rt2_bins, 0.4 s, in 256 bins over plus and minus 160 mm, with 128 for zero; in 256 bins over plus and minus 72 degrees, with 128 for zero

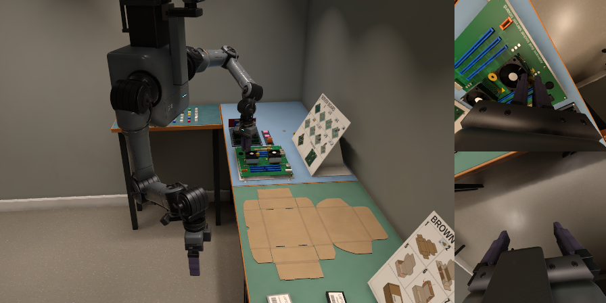R 313 -447 99, 0 0 -100, 24 -97 0, 94. L 271 355 85, 0 0 -100, -90 44 0, 15. Base. Camera 656 -1265 897, -25 86 -45, 96 28 -1

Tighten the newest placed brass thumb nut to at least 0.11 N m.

0 128 128 128 128 128 128 0 128 128 128 128 128 113 174 128 128 128
